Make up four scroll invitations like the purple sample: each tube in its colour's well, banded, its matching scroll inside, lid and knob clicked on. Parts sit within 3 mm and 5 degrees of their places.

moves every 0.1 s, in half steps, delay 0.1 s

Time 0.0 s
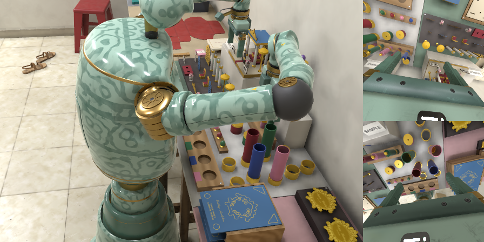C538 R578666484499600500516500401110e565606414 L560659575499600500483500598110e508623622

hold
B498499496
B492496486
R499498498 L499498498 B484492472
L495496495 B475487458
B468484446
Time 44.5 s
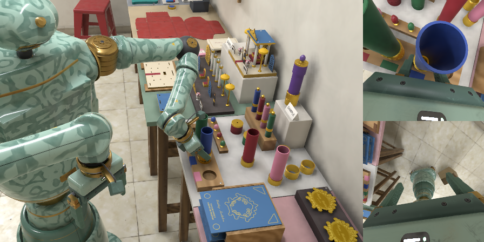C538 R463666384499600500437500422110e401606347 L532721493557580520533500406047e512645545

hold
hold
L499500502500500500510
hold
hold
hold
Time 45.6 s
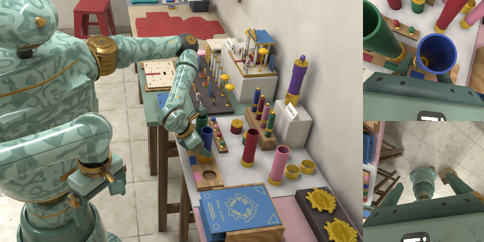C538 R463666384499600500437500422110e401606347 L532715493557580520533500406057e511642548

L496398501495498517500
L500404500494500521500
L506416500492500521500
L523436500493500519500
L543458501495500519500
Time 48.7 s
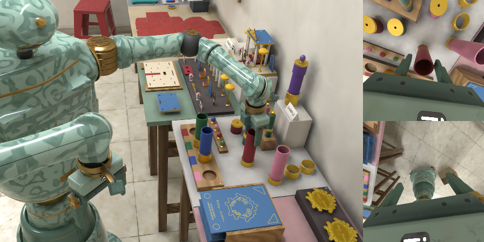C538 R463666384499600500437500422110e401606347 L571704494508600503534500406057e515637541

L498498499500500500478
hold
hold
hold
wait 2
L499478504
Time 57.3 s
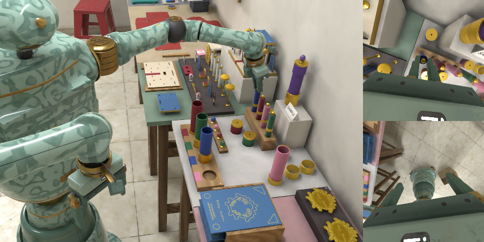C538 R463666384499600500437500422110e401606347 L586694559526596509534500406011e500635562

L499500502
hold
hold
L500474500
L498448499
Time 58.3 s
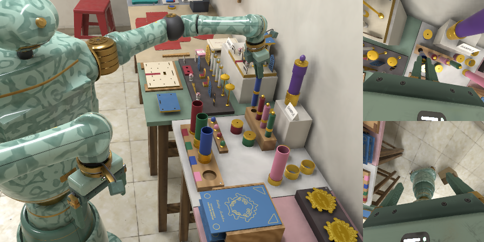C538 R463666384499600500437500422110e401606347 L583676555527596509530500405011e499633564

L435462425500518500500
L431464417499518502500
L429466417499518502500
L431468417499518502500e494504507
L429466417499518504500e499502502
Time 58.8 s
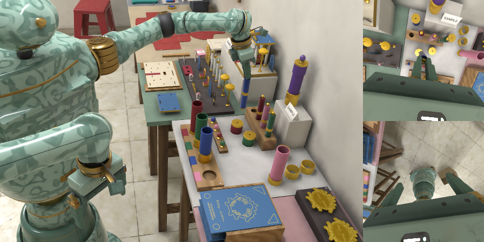C538 R463666384499600500437500422110e401606347 L566666535529596505515501401011e492633569

L429466417499516504500e505498497
L429464417499518502500e510492492
L431466417499518502500e516494486
L431466417499518502500
L429468417499518502500
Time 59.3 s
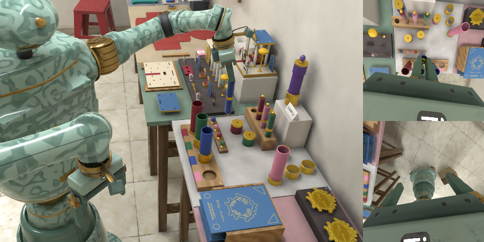C538 R463666384499600500437500422110e401606347 L549657514528596500499500400011e494632568

L430466419499518502500
L437470427499516502500
L446478438499514502500
L459498452499510502500
L471518468499508502500
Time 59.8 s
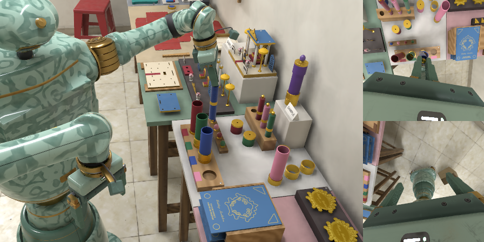C538 R463666384499600500437500422110e401606347 L533650496528596496485501401011e502629561

L486522484
L495514495
L498508499
L498502499
hold
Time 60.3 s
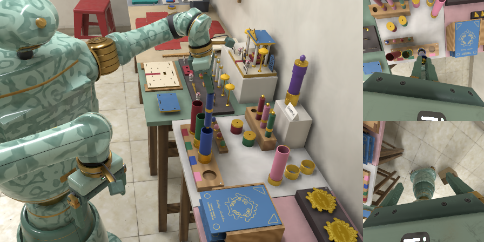C538 R463666384499600500437500422110e401606347 L531654492527596496483500401011e503629560

hold
hold
L500518500
L502538499
L501562498
L498576499
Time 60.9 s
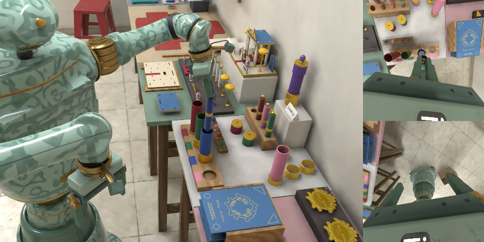C538 R463666384499600500437500422110e401607347 L531659492527596496483500401011e502630560

L498584501
L498586501
L498588499
L496584499
L496568501
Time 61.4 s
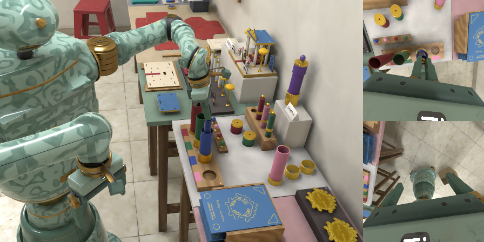C538 R463666384499600500437500422110e401606347 L531682492527596496483501401011e499633564

L498548501
L498528499
L498516499498500501500
hold
hold
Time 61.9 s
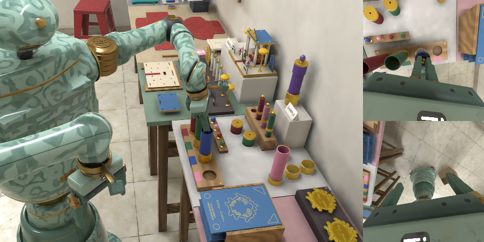C538 R463666384499600500437500422110e401606347 L531692492526596495483499401011e498635564

hold
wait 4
L500502500502500501500
L500504500
L500506500
L500504500500500500514
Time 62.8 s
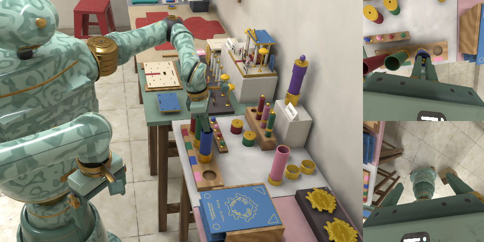C538 R463666384499600500437500422110e401606347 L531692492526596496483500401011e499635564

hold
hold
hold
hold
L499488502
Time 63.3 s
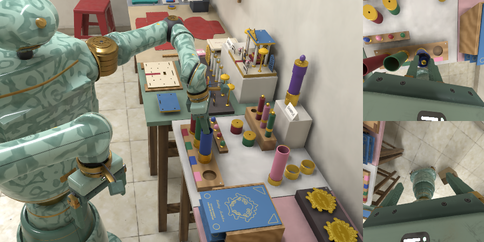C538 R463666384499600500437500422110e401606347 L531693492526596496483500401025e499635564

L499478502500500500511
L498476499
L498480499
L498488499
hold
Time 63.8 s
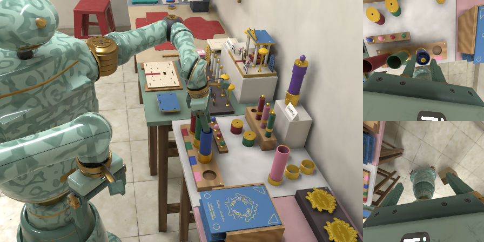C538 R463666384499600500437500422110e401606347 L531689492526596496483500401036e499634564

hold
hold
hold
hold
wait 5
L507480498500500500503
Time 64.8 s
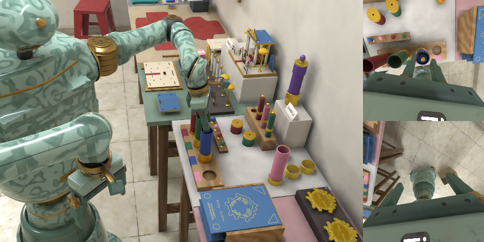C538 R463666384499600500437500422110e401606347 L531688492526596496483500401036e499634564

L516460496500500500507
L534458490
L552470483500500500506
L573488476
L588504472501500498507
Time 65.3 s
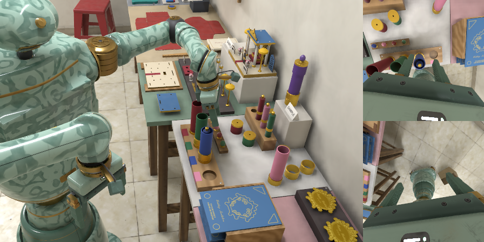C538 R463665384500600500437500422110e401606347 L540680489526597496483500401049e502634561

L598512468
L600512467
L599512469
L599512469e536506433
L599512469
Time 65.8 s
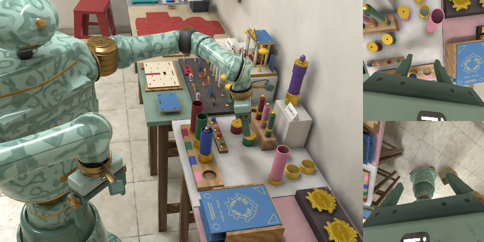C538 R463666384499600500437500422110e401606347 L565684481525597496483500401056e513637546

L599512469499500498500
L593514471
L584514473501500498500
L561518481
L540524488
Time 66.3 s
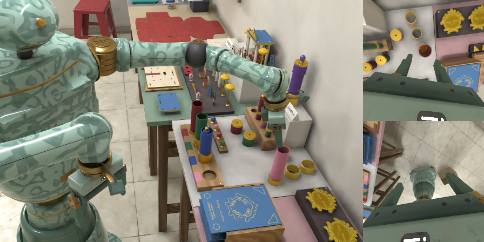C538 R463666384499600500437500422110e401606347 L589687474525597496483500402056e521639525

L520522495
L506516500
hold
hold
hold
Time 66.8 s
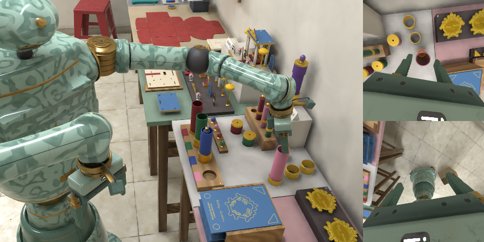C538 R463666384499600500437500422110e401606347 L593692473526597496483500402056e522641519

L500500500
hold
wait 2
L502512501
L504526501499502502500
L502538499
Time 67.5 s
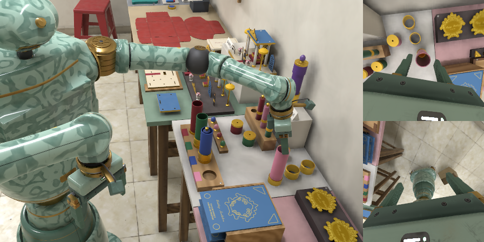C538 R463666384499600500437500422110e401606347 L593694473526597496482501402056e522641519

L502540501
L500538500
L500532500
L498522499
L498510501
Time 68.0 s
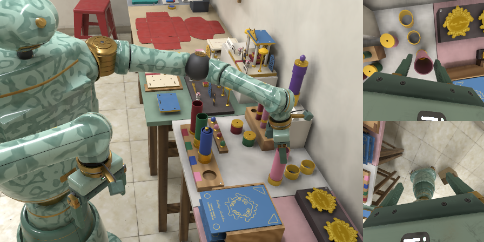C538 R463666384499600500437500422110e401606347 L594703472525597496482500402056e521646517

hold
hold
hold
L500500500500500500479
hold
hold
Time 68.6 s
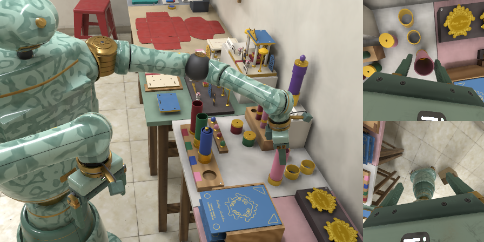C538 R463666384499600500437500422110e401606347 L594704473525597495482500402045e521646517

hold
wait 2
L496476501
L487456501499500502500
L469448500499500504500e501472527
L449456499500500506500
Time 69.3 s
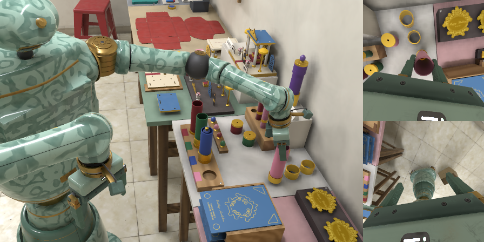C538 R463666384499600500437500422110e401606347 L593700473525597496482500402041e521645519

L421470500502500509500
L401484500501500511500
L390492502501500511500
L388492501501500511500
L386492499503500513500
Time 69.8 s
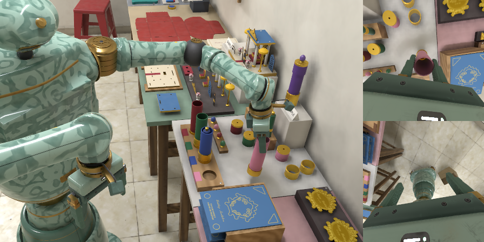C538 R463666384499600501437500422110e401607347 L572693472519598496482500402041e519640532

L386492499503500513500
L397494499501500511500
L409496501502500509500
L432510500502500509500
L455522498
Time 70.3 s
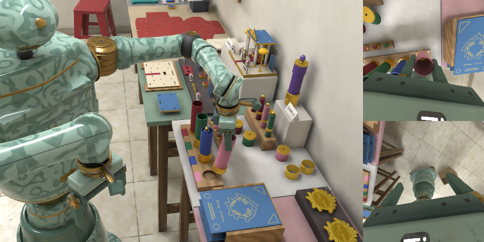C538 R463666384499600501437500422110e401607347 L545691472512599498482500402041e515638541

L477524500501500504500
L492514500
L498506501
hold
hold
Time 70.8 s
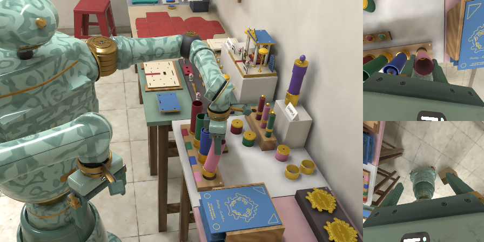C538 R463666384499600500437500422110e401606347 L539696472508600498482500402041e515640542

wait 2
L502510499
L504520499
L509516498
L509504498501500498500
L496498501498500491500
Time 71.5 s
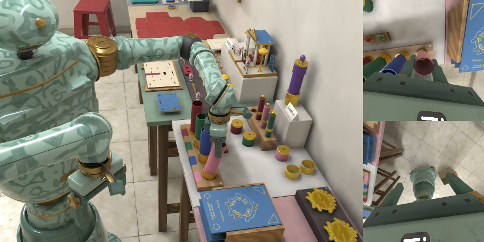C538 R463666384499600500437500422110e401606347 L540699472508600499482500402041e515641541

L482498504496500482500
L476502506496500476500
L474508505495500478500
L482512504497500487500
L491514502499500496500
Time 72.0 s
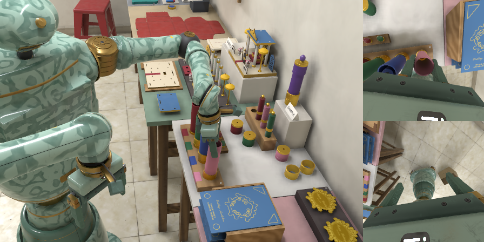C538 R463666384499600500437500422110e401606347 L537699472523597496482500402041e513641545

L498512499
L498506499
L498502499
hold
hold
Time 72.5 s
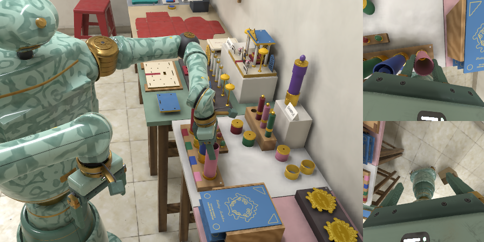C538 R463666384499600500437500422110e401606347 L536702472525597496482501402041e512642546

L498500501500500500515
hold
hold
L500498500
L500494500
L500474500
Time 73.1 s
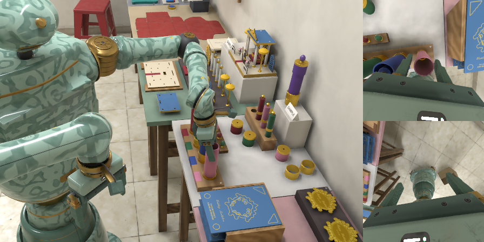C538 R463666384499600500437500422110e401606347 L536702473525597496482501402056e512642546

L502450501499500498500
L508430502498500493500
L518426503498500491500
L536440503498500491500
L552464506498500491500
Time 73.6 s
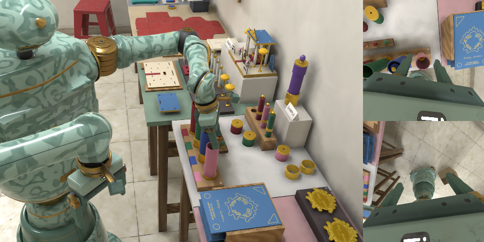C538 R463665384499600500437500422110e401606347 L539687473530595494482500402056e512638547

L570496508499500489500e501496498
L582524510499498489503
L593542508497498487500
L597550509497500487500
L598552512498500485500
